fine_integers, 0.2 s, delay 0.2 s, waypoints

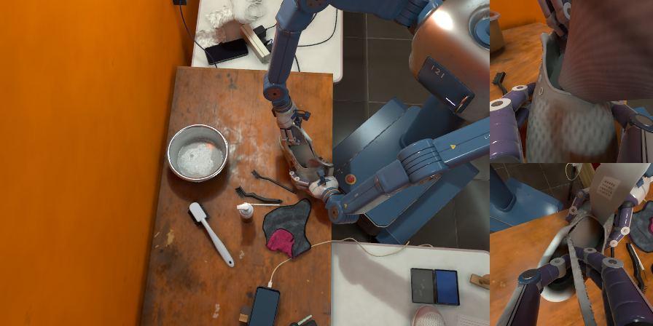R 470 -235 109, -4 45 -89, 90 41 17, 0, tips 0 -5 143, 12 8 146, -12 13 148. L 492 -151 39, -23 -85 -47, -97 26 0, 88, tips 0 52 145, 12 -55 146, -12 -53 147. Camera 992 173 1576, -21 -29 -93, -76 65 -3
47026,-23451,10865,-14740,-23938,-5427,0,0,-502,14329,1151,754,14614,-1152,1252,14812,49201,-15096,3886,13154,-17151,7838,8848,0,5172,14520,1151,-5459,14645,-1152,-5314,14671

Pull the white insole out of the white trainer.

46847,-24342,11954,-6492,-28562,-6786,0,0,2113,12611,1152,-1802,13154,-1151,-1475,13459,49336,-14604,3853,13226,-17072,7912,7370,0,1730,14147,1151,-2147,14446,-1152,-2101,14375
